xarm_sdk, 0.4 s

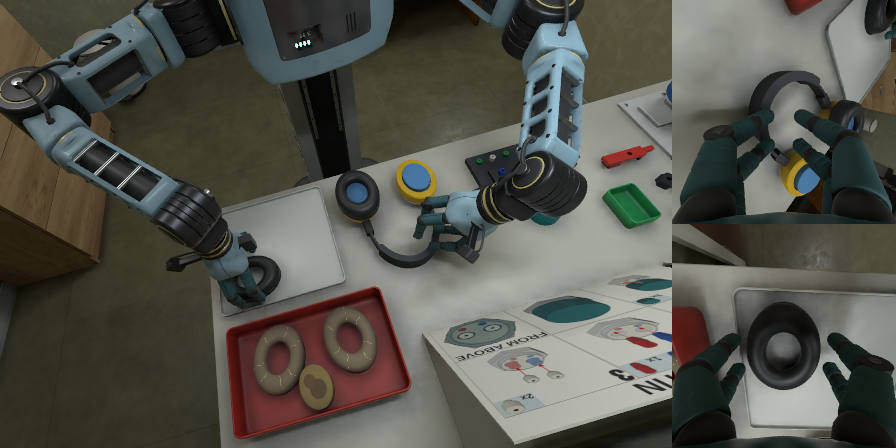R 450 -310 37, 0 0 -100, -100 5 0, 91, tips 19 -53 131, 19 53 131, -19 53 131, -19 -53 131. L 515 39 59, -35 -45 -82, -58 -58 57, 20, tips 19 18 131, 19 -18 131, -19 -18 131, -19 18 131. Base. Camera 761 -156 626, -50 6 -86, 34 93 -13
right.set_servo_cartesian([450.0, -310.4, 37.3, -180.0, 0.1, -92.7])
right.set_gripper_position(689)
right.move_thumb(18.8, -53.3, 131.2)
right.move_index(18.6, 53.5, 131.4)
right.move_middle(-18.6, 53.1, 131.2)
right.move_ring(-18.6, -53.2, 130.9)
left.set_servo_cartesian([515.0, 39.3, 58.9, 145.4, -3.5, -42.5])
left.set_gripper_position(151)
left.move_thumb(18.6, 18.1, 130.8)
left.move_index(18.6, -17.9, 131.4)
left.move_middle(-18.6, -18.3, 131.4)
left.move_ring(-18.6, 18.0, 131.1)
base.move(0.0, 0.0, 0.0)

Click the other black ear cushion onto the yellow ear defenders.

right.set_servo_cartesian([450.2, -310.4, 24.6, -179.9, 0.2, -92.7])
right.set_gripper_position(691)
right.move_thumb(18.8, -53.4, 131.1)
right.move_index(18.6, 53.8, 131.4)
right.move_middle(-18.6, 53.4, 131.2)
right.move_ring(-18.6, -53.0, 131.6)
left.set_servo_cartesian([515.1, 38.2, 52.7, 145.1, -4.1, -42.5])
left.set_gripper_position(153)
left.move_thumb(18.6, 17.8, 130.8)
left.move_middle(-18.6, -43.3, 133.4)
left.move_ring(-18.6, 18.4, 130.7)
base.move(0.0, -0.1, 0.0)
